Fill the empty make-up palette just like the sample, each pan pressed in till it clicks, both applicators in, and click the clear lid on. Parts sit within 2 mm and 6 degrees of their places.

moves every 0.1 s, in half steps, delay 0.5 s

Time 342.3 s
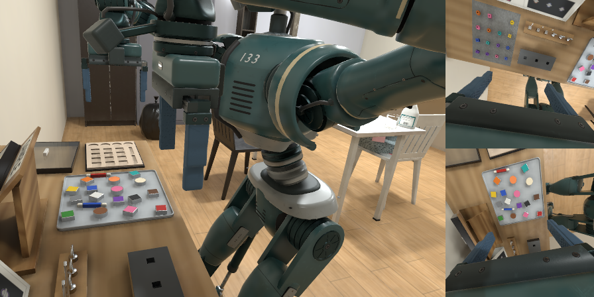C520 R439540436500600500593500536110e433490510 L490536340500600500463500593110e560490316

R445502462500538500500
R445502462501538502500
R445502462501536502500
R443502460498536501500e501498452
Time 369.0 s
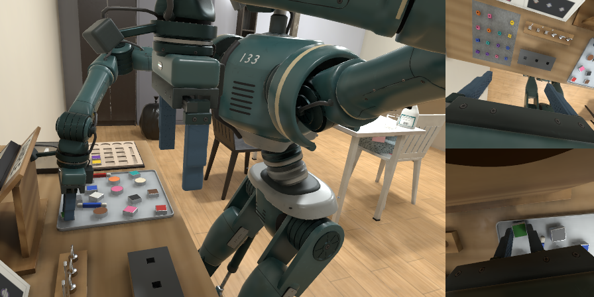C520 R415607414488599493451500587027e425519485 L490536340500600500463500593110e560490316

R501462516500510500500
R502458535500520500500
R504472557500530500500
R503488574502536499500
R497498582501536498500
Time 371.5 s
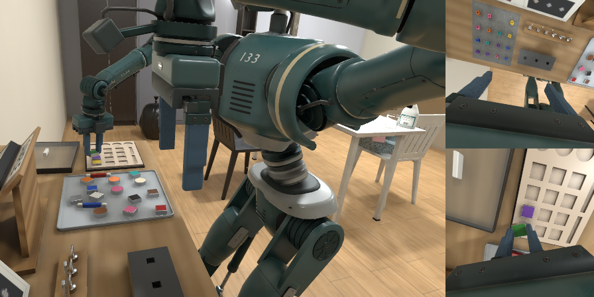C520 R400598496491599509572500569026e447515547 L490536340500600500463500593110e560490316

R497514511501512502500
R499508504
R498504501
R500502500500500500500
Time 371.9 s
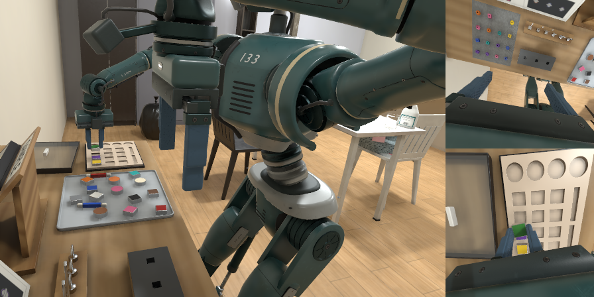C520 R397599508494599512588500547026e450517550 L490536340500600500463500593110e560490316

R500500500
hold
hold
R500506500500502500500
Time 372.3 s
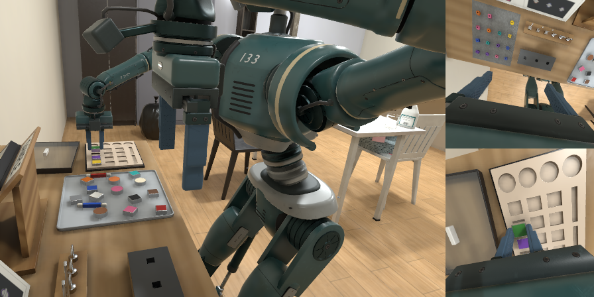C520 R396601510495599513592500539026e450517550 L490536340500600500463500593110e560490316

R500512500
R502514499
R500510500
R500510500
R500510500
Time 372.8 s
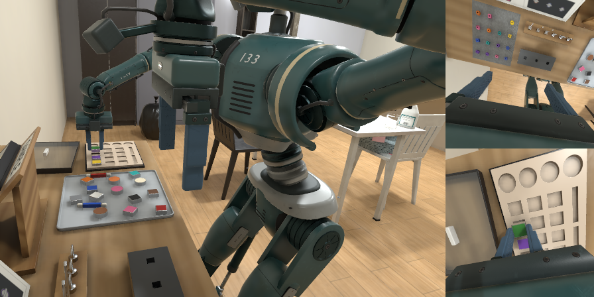C520 R396602510495599513592500538026e450517550 L490536340500600500463500593110e560490316

R500512500
R500516500
R502518499
R502524499
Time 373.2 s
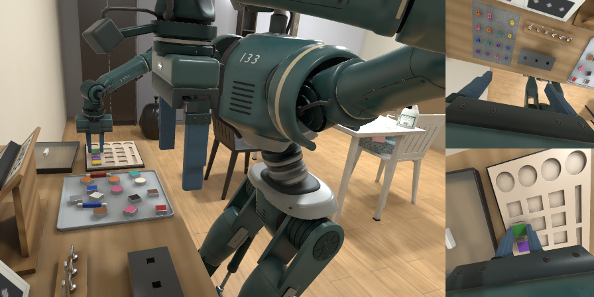C520 R396604510495599513592500538026e449518549 L490536340500600500463500593110e560490316

R502524499
hold
R502524501
hold
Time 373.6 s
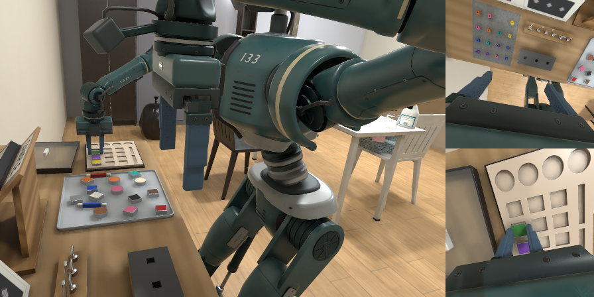C520 R396606510494599513592500538026e449518549 L491536340500600500463500593110e560490316

R502522499
R502512499
R502502499498500499510
R502500499498500499506
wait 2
R500498500
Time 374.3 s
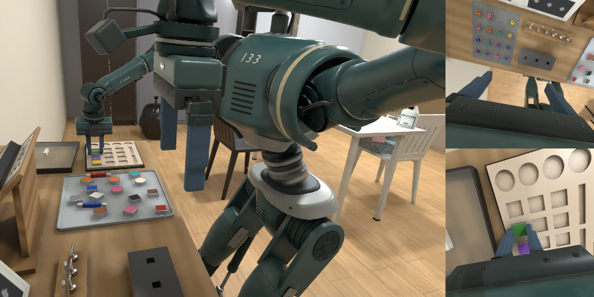C520 R396606510494599514592500538026e448519549 L491536340500600500463500593110e560490316

R500488500
R503476497500500500506
R521472477
R539474455498502499500
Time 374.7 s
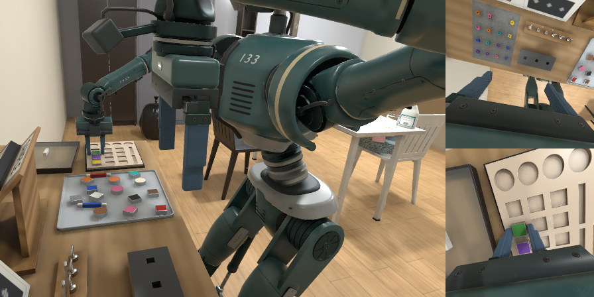C520 R396606510495599513592500538032e449519549 L490536340500600500463500593110e560490316

R557484438498504499500
R568496426498504499500e488490487
R573500421498504499500e480492481
R570500419497504497500e474498476
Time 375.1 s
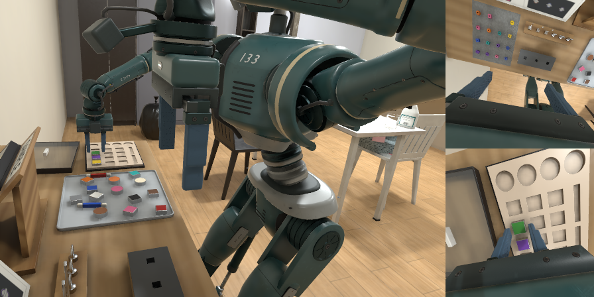C520 R398602508495599512592500538038e450518550 L490536340500600500463500593110e560490316

R572500419495504497500e470498467
R573500421
R571500421497502497500
R571502421495504497500
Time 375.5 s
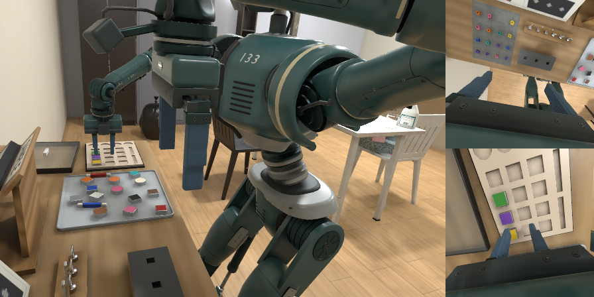C520 R412599493495599511593500536038e448516548 L490536340500600500463500593110e560490316

R571500421495504497500
R573500421495504497500e458502427
R571500421
R571500421498504499500
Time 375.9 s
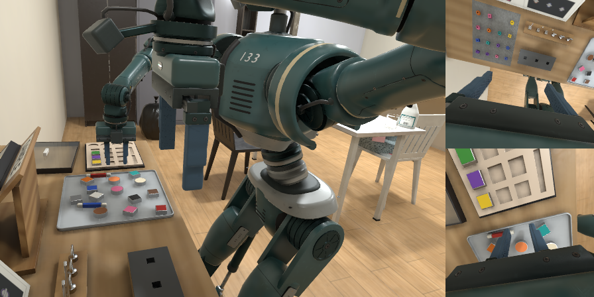C520 R428599475497600508594500533038e440516539 L490536340500600500463500593110e560490316

R571500421496504499500
R570500424496504499500
R566500427495504497500
R561500430e490514407
